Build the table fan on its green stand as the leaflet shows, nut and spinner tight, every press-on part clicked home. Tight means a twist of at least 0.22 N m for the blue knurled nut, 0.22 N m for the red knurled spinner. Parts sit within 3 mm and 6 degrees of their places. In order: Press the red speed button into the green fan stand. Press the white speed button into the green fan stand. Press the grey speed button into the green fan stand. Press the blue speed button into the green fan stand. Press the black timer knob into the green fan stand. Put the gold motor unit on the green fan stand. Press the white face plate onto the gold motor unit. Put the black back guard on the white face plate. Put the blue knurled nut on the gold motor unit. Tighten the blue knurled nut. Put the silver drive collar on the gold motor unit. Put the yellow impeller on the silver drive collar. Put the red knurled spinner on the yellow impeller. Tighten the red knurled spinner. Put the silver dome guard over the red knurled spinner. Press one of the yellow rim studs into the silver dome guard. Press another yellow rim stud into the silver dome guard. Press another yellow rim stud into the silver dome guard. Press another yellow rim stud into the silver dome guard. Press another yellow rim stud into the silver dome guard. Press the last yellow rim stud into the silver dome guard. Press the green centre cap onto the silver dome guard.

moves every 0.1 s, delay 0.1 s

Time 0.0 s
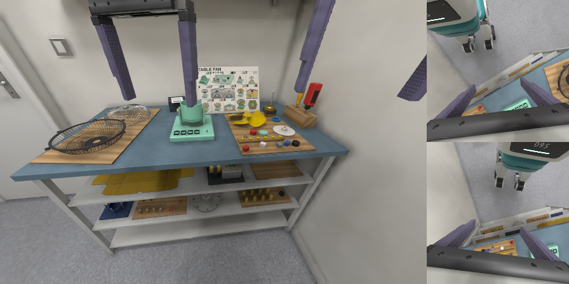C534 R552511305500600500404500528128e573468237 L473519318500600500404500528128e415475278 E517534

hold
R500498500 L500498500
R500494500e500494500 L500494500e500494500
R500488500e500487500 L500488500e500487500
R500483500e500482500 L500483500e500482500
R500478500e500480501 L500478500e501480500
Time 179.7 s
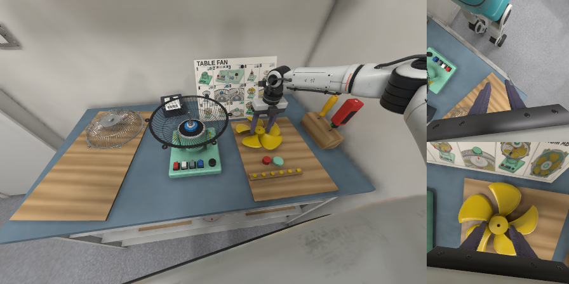C550 R556621372500600500599500514067e595529312 L408554265500600500443500418040e368512206 E485550

hold
hold
hold
hold
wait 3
R500488500
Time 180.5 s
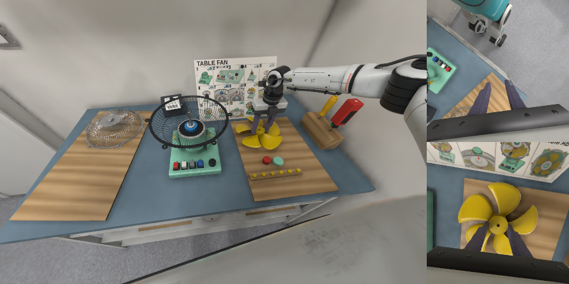C550 R556621372500600500599500514053e595529312 L408554265500600500443500418040e368512206 E485550

R500474500
R499457500
R498446499
R497440498e502473495
R496439497
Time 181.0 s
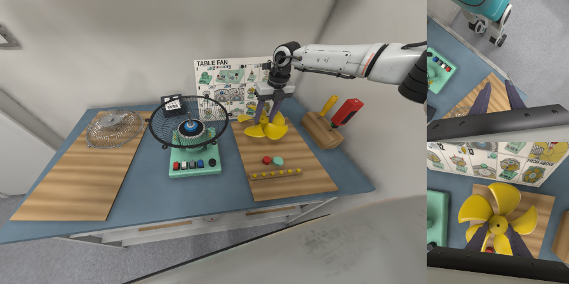C550 R555600372500600500599500514053e597522310 L408554265500600500443500418040e368512206 E485550

R493439496
R489441495
R478450489
R466461483
R455474478
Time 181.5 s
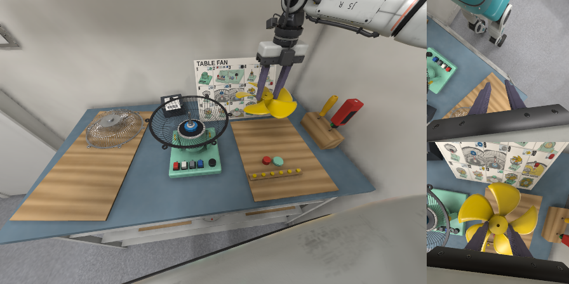C550 R547570367500600500599500514053e595509308 L408554265500600500443500418040e368512206 E485550

R449484474e480484503
R447489472500501500500
R446488473
R446488473
R446489473
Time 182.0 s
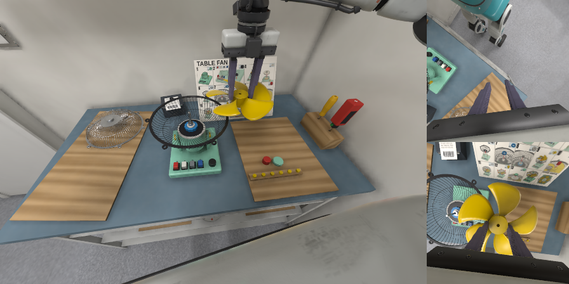C550 R516560351501600500599499513053e579500311 L408554265500600500443500418040e368512206 E485550

R446489473
R447490473
R449495474500501501500e462491499
R455503477e465494498
R472512486
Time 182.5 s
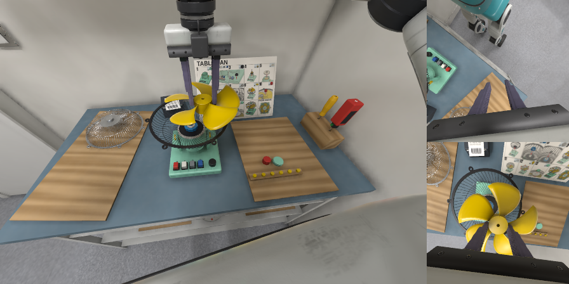C550 R490557338500600500599499512053e562496312 L408554265500600500443500418040e368512206 E485550

R488518495
R498513499
R500505500
hold
hold
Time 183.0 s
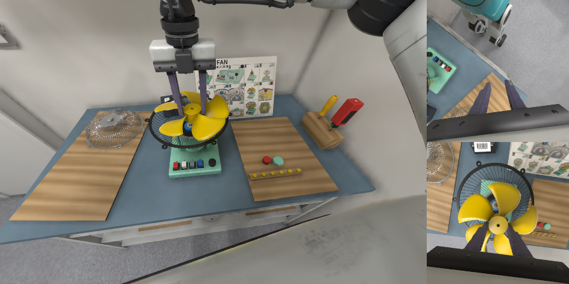C550 R485562335500600500599500512053e556497312 L408554265500600500443500418040e368512206 E485550

hold
R495501511
R490502522
R488504525
R489503523
R494503514
